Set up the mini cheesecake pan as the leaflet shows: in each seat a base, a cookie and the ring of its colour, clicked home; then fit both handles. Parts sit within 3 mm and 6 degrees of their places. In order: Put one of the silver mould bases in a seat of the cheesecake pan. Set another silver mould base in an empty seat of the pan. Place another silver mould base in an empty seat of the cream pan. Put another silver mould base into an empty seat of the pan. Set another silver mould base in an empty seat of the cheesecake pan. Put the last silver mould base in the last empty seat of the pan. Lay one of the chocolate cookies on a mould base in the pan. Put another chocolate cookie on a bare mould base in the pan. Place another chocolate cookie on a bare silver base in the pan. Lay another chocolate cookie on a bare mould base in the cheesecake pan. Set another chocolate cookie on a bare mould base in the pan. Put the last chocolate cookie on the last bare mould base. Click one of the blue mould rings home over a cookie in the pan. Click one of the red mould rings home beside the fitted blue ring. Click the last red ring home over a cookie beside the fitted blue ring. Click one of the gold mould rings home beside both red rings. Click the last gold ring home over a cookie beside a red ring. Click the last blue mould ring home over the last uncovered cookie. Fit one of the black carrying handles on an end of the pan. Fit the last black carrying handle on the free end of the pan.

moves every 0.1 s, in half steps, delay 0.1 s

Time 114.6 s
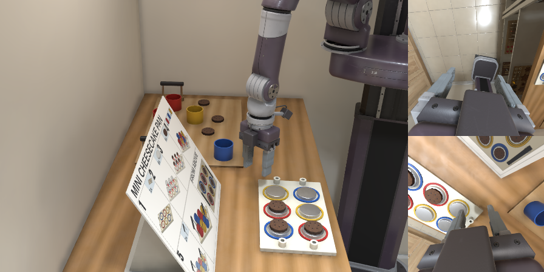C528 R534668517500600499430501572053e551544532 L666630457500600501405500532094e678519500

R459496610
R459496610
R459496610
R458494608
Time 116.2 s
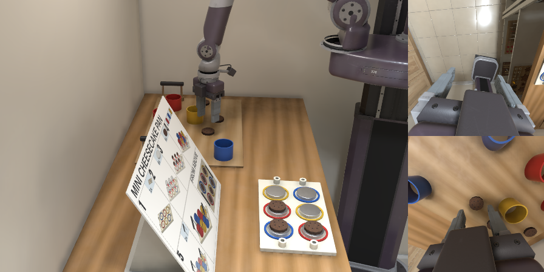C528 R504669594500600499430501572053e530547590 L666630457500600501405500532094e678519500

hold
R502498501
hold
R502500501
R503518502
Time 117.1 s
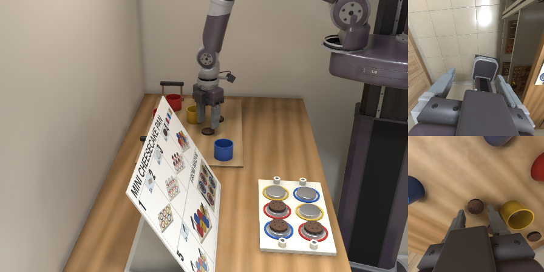C528 R504676594501600500430500572053e528554590 L666630457500600501405500532094e678519500

R504520501
R503510502
R502504501
hold
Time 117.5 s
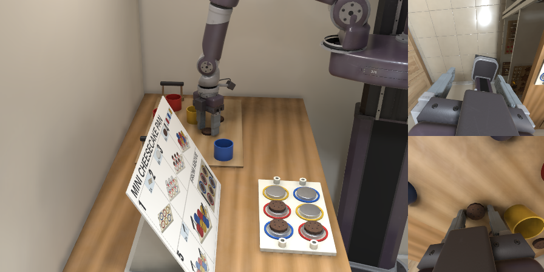C528 R504681594501600500430500572053e527558590 L666630457500600501405500532094e678519500

hold
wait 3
R504498501
hold
hold
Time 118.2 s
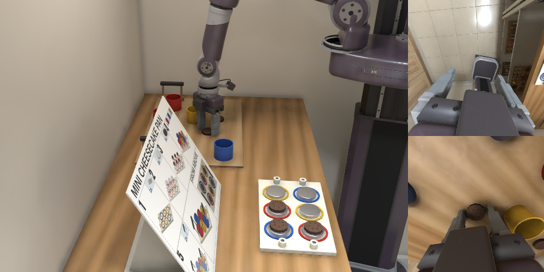C528 R504682594500600500430500572053e527558590 L666630457500600501405500532094e678519500

hold
R502498501500500500497
hold
hold
R504496501499500502497
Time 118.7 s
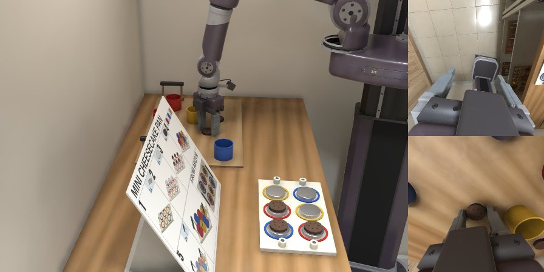C528 R505682594501600500430500572050e527558590 L666630457500600501405500532094e678519500

hold
R502498501500500500497
hold
R502498501500500500497
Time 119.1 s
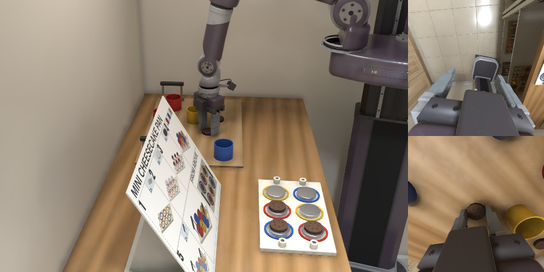C528 R505682594500600500430500572044e527558590 L666630457500600501405500532094e678519500

hold
R502498501500500500497
hold
hold
hold
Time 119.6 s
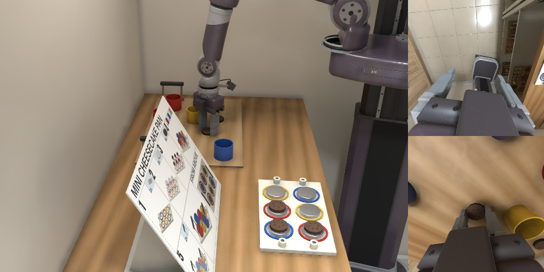C528 R505682594501600500430500572041e527558590 L666630457500600501405500532094e678519500

R504486501
R507474497
R517464485
R532462466
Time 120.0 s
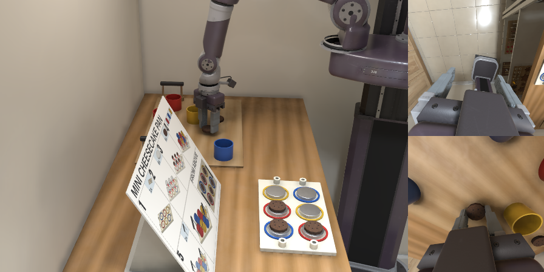C528 R505678594500600500430500572041e528556590 L666630457500600501405500532094e678519500

R552470443
R568482425500500500500
R575490418
R578494417
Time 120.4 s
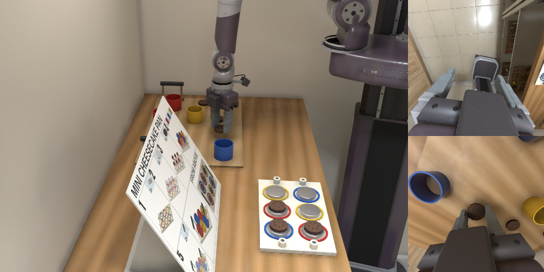C528 R516673580500600500430500572041e530548581 L666630457500600501405500532094e678519500

R577496419
R576496421
R575494418
R577494416
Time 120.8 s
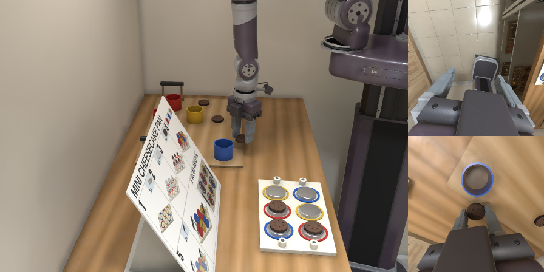C528 R532673563500600501430499572041e534546565 L666630457501600501405500532094e678519500

R571496413
R565496409
R555496405
R550496401
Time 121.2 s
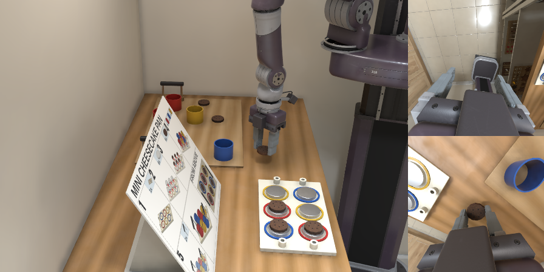C528 R546672543500600501430499572041e544545544 L666630457500600501405500532094e678519500

R543496399
R538496395
R536496394
R536496394e553504434 Le501504498
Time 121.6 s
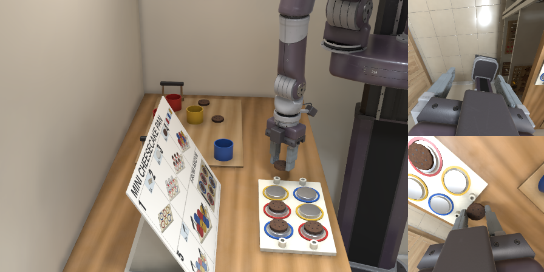C528 R555671521500600501430500572041e558544527 L666630457500600501405500532094e678519500

R535498396e555508442
R534498393e535508473 Le499500497
R534500398e551518462 Le499500494
R533502407
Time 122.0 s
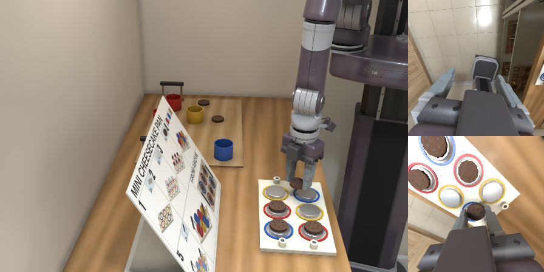C528 R562671499500600500430500572041e569546517 L666630457500600501405500532094e678519501

R526512431
R515518455
R507518478
R502514494
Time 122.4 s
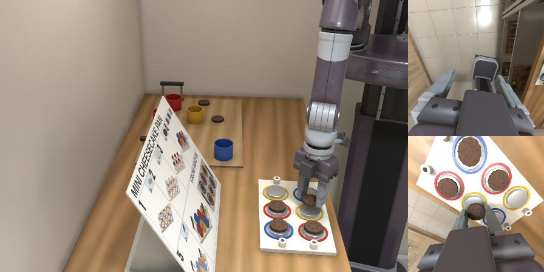C528 R567674486500600501430499572041e576551510 L666630457500600501405500532094e678519500

R500506500
hold
hold
hold
hold
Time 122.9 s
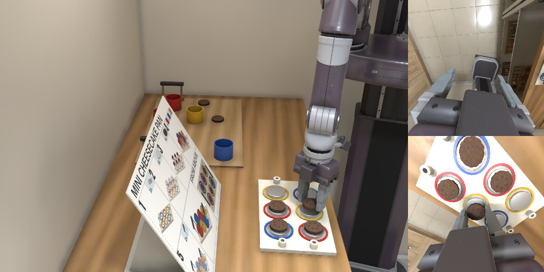C528 R567675485500600500430500572041e576553509 L666630457500600501405500532094e678519500

R499500502
hold
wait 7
R499506502
R499512502
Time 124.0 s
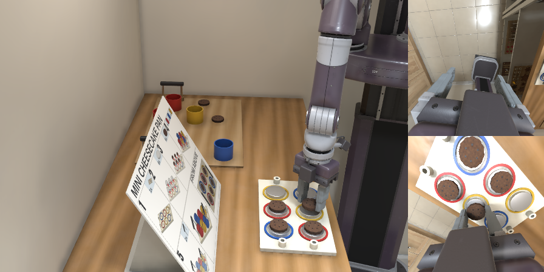C528 R566675485500600500430500572041e576553509 L666630457500600501405500532094e678519500

R501512503
R501510503
hold
hold
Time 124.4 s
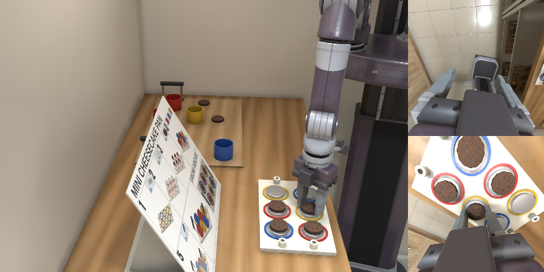C528 R566678485500600500430500572041e575556509 L666630457500600501405500532094e678519500

hold
R502498501500500500512
hold
hold
hold
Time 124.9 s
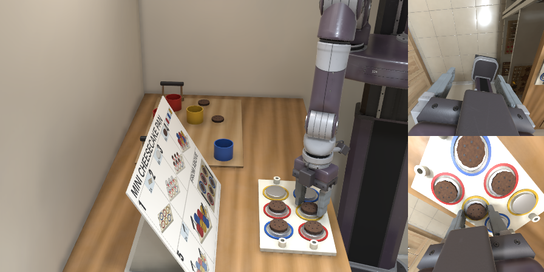C528 R566678485500600500430500572053e576556509 L666630457500600501405500532094e678519500

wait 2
R499488502
R499478504
R495466516
R489458531
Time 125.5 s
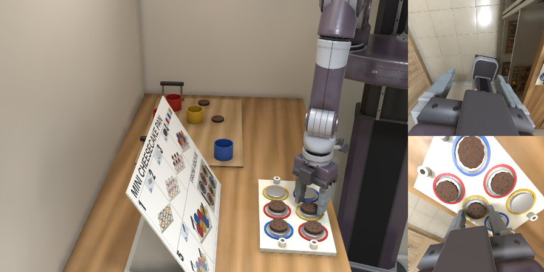C528 R566676486500600500430500572053e576554509 L666630457500600501405500532094e678519500

R478464560
R467476583
R461488596
R459496602
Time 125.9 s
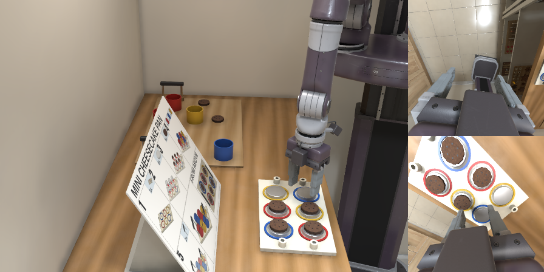C528 R562669497500600500430500572053e571545515 L667630457500600501405500532094e678519500

R461498603
R462498602
R461498603
R461500603
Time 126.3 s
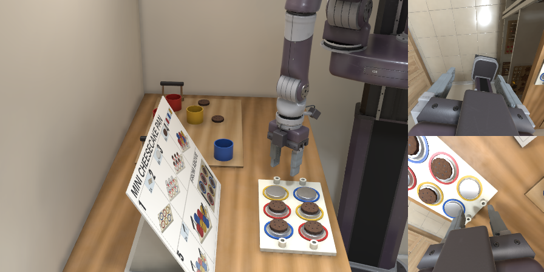C528 R553669518500600500430500572053e560542525 L666630457500600501405500532094e678519500

R459498602
R460498601
R460498601
R460500601
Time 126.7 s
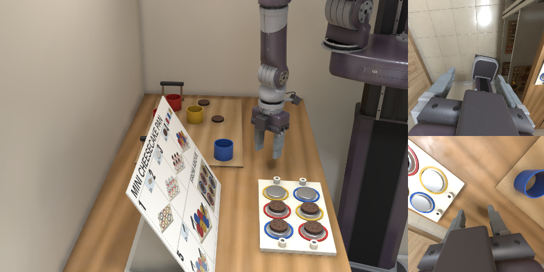C528 R544669539501600499430501572053e547542541 L666630457500600501405500532094e678519500

R459500600
R460500601
R460498601
R459498600
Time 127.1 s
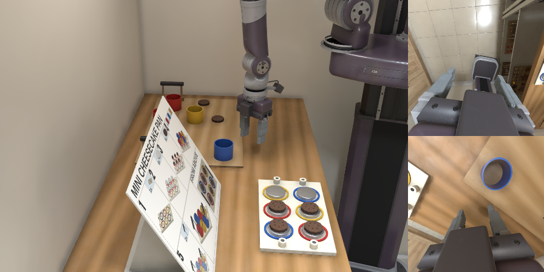C528 R536669561501600499430501572053e537542562 L666630457500600501405500532094e678519500

R460500601
R461500599
R460500598
R460498598
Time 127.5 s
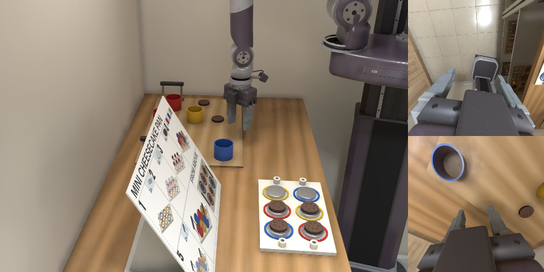C528 R527669583501600500430501572053e534542582 L666630457500600501405500532094e678519500

R459498602
R457498601
R462498595
R468500582
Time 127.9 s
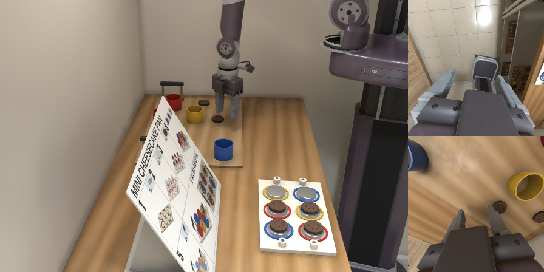C528 R519669603501600499430501572053e535544598 L666630457500600501405500532094e678519500

R475500563
R484500542
R492502523
R497504508
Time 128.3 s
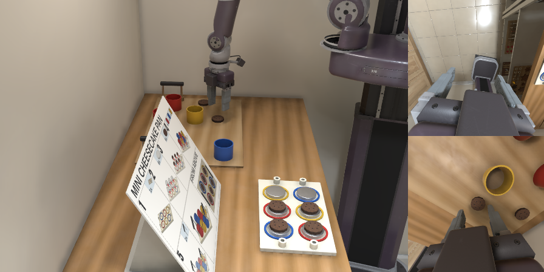C528 R513669617501600500430501572053e536547607 L666630457500600501405500532094e678519500

hold
hold
hold
hold
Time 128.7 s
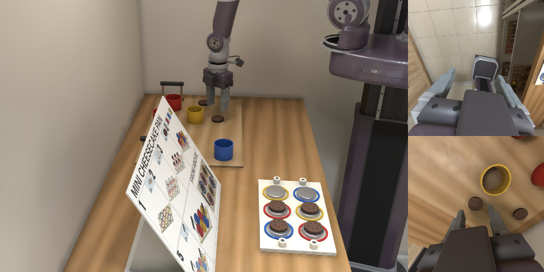C528 R513670618500600500430500572053e536548607 L666630457500600501405500532094e678519500

hold
R504498501
hold
R503498499
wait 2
R504516501499500502500
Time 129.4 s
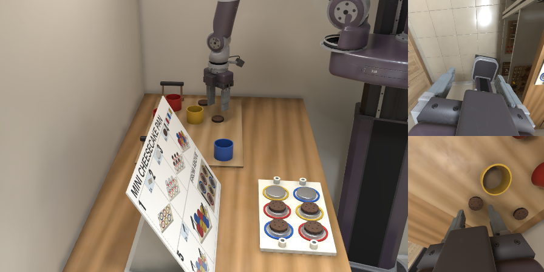C528 R513670618500600500430500572053e536547607 L666630457500600501405500532094e678519500

R504536501
R504544501
R503538499
R503528499
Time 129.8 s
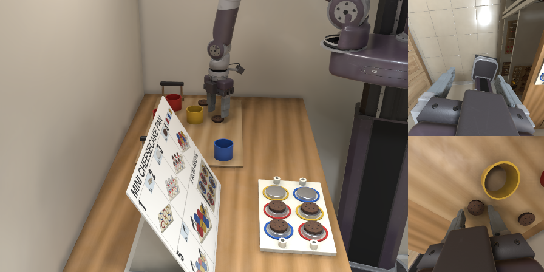C528 R513677618500600500430500572053e534553608 L666630457500600501405500532094e678519500

R503518499
R504510501
R502504501
hold
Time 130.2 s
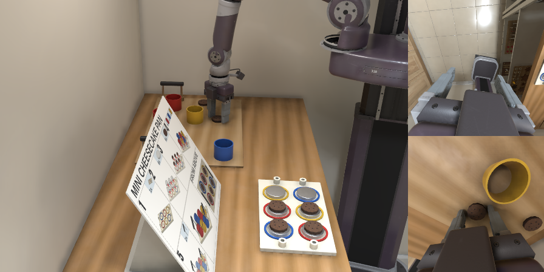C528 R514681617500600500430500572053e533558609 L666630457500600501405500532094e678519500

hold
hold
R503498499500500500497
R503498499500500500496
R502498501500500500497
